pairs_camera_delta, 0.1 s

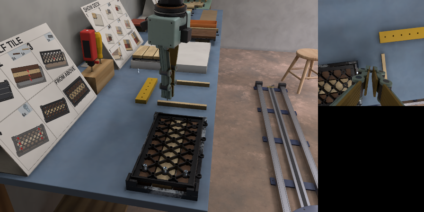R 28 -49 899, -1 86 52, 45 -46 77, 7. Camera 452, -1 -87 -50

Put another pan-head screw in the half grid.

position x=+30 y=+29 z=-45 rotation rx=-1.0 ry=+0.3 rz=-0.5 grip=-7
